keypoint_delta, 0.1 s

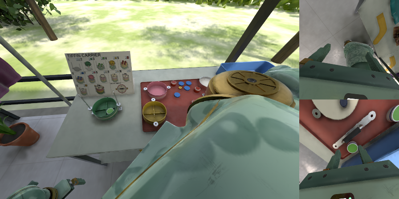R 579 492 360, -1 100 0, 37 0 93, 54. L -357 614 -59, 0 100 0, 65 0 76, 110. Base. Head -50 52. Camera 1384, 0 78 62, 100 0 0

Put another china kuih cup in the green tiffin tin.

R521514501502501500502500500 L500500500 B500500500
